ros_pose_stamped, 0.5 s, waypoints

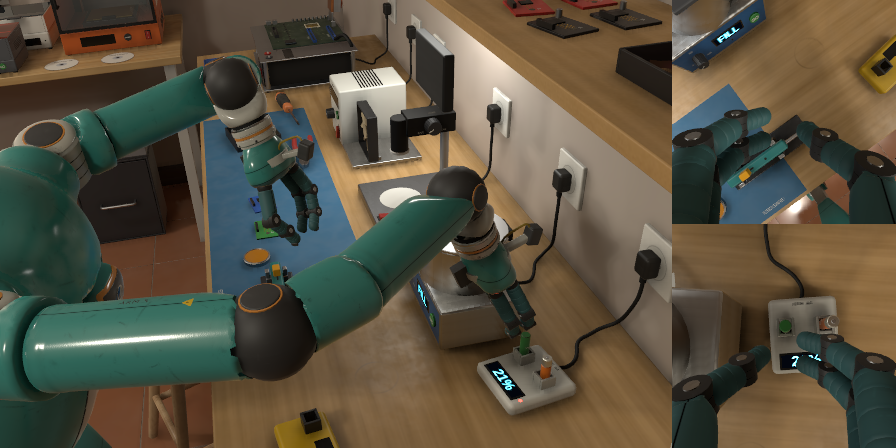R 725 -157 114, 37 4 -93, 12 -99 0, 21, tips 0 -20 145, 12 19 146, -12 18 146. L 458 16 204, 28 -23 -93, -63 -78 0, 21, tips 0 20 146, 12 -19 147, -12 -18 146. Camera 389 -846 747, 12 84 -53, 98 -19 -7
right_pose: {position: {x: 0.7252, y: -0.1569, z: 0.1139}, orientation: {x: -0.980, y: -0.059, z: -0.191, w: 0.011}}
right_gripper: {position: 0.0210}
right_thumb: {thumb_x: 0.0000, thumb_y: -0.0199, thumb_z: 0.1452}
right_index: {index_x: 0.0115, index_y: 0.0186, index_z: 0.1463}
right_middle: {middle_x: -0.0115, middle_y: 0.0178, middle_z: 0.1464}
left_pose: {position: {x: 0.4581, y: 0.0158, z: 0.2041}, orientation: {x: 0.927, y: -0.327, z: 0.175, w: 0.060}}
left_gripper: {position: 0.0210}
left_thumb: {thumb_x: 0.0000, thumb_y: 0.0195, thumb_z: 0.1456}
left_index: {index_x: 0.0115, index_y: -0.0188, index_z: 0.1466}
left_middle: {middle_x: -0.0115, middle_y: -0.0183, middle_z: 0.1465}

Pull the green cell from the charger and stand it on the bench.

right_pose: {position: {x: 0.7492, y: -0.1537, z: 0.0887}, orientation: {x: -0.980, y: -0.060, z: -0.191, w: 0.011}}
right_gripper: {position: 0.0213}
right_thumb: {thumb_x: 0.0000, thumb_y: -0.0200, thumb_z: 0.1452}
right_index: {index_x: 0.0115, index_y: 0.0180, index_z: 0.1464}
right_middle: {middle_x: -0.0115, middle_y: 0.0182, middle_z: 0.1466}
left_pose: {position: {x: 0.4581, y: 0.0160, z: 0.2040}, orientation: {x: 0.927, y: -0.327, z: 0.175, w: 0.060}}
left_gripper: {position: 0.0212}
left_thumb: {thumb_x: 0.0000, thumb_y: 0.0189, thumb_z: 0.1455}
left_index: {index_x: 0.0115, index_y: -0.0192, index_z: 0.1469}
